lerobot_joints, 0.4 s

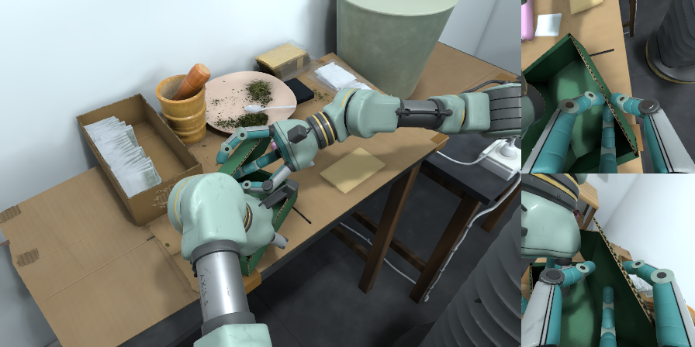R joints 51 -5 -62 70 71 -32 72, 567 288 140, 33 90 -27, 94 -31 10, 44, tips 0 -30 147, 26 15 146, -26 15 146. L joints 36 53 -35 97 112 -93 72, 491 282 41, 14 -50 -86, -95 -30 2, 10, tips 0 13 147, 11 -6 146, -12 -6 146. Torso joints 327. Base. Camera 179 539 619, 54 -43 -72, -64 -77 -2
{"right_j1.pos": 51.5, "right_j2.pos": -4.9, "right_j3.pos": -61.9, "right_j4.pos": 70.3, "right_j5.pos": 70.6, "right_j6.pos": -32.1, "right_j7.pos": 71.6, "right_grip.pos": 31, "right_thumb_x.pos": 0.0, "right_thumb_y.pos": -30.0, "right_thumb_z.pos": 147.0, "right_index_x.pos": 26.1, "right_index_y.pos": 15.2, "right_index_z.pos": 146.2, "right_middle_x.pos": -25.8, "right_middle_y.pos": 15.2, "right_middle_z.pos": 146.3, "left_j1.pos": 35.6, "left_j2.pos": 53.2, "left_j3.pos": -35.4, "left_j4.pos": 97.2, "left_j5.pos": 112.3, "left_j6.pos": -93.1, "left_j7.pos": 71.5, "left_grip.pos": 7, "left_thumb_x.pos": 0.0, "left_thumb_y.pos": 13.3, "left_thumb_z.pos": 147.0, "left_index_x.pos": 11.2, "left_index_y.pos": -6.2, "left_index_z.pos": 146.2, "left_middle_x.pos": -11.5, "left_middle_y.pos": -6.3, "left_middle_z.pos": 146.3, "t1.pos": 327.0, "forward.pos": 0.0, "left.pos": 0.0, "turn_left.pos": 0.0}

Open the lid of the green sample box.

{"right_j1.pos": 51.4, "right_j2.pos": -4.9, "right_j3.pos": -61.9, "right_j4.pos": 70.3, "right_j5.pos": 70.7, "right_j6.pos": -31.9, "right_j7.pos": 71.4, "right_grip.pos": 31, "right_thumb_x.pos": 0.0, "right_thumb_y.pos": -30.0, "right_thumb_z.pos": 147.0, "right_index_x.pos": 25.4, "right_index_y.pos": 14.3, "right_index_z.pos": 146.5, "right_middle_x.pos": -25.8, "right_middle_y.pos": 15.3, "right_middle_z.pos": 146.2, "left_j1.pos": 35.6, "left_j2.pos": 53.2, "left_j3.pos": -35.4, "left_j4.pos": 97.1, "left_j5.pos": 112.3, "left_j6.pos": -93.1, "left_j7.pos": 71.5, "left_grip.pos": 7, "left_thumb_x.pos": 0.0, "left_thumb_y.pos": 13.2, "left_thumb_z.pos": 147.0, "left_index_x.pos": 11.0, "left_index_y.pos": -5.7, "left_index_z.pos": 146.1, "left_middle_x.pos": -11.1, "left_middle_y.pos": -6.1, "left_middle_z.pos": 146.3, "t1.pos": 327.0, "forward.pos": 0.0, "left.pos": -0.1, "turn_left.pos": 0.0}
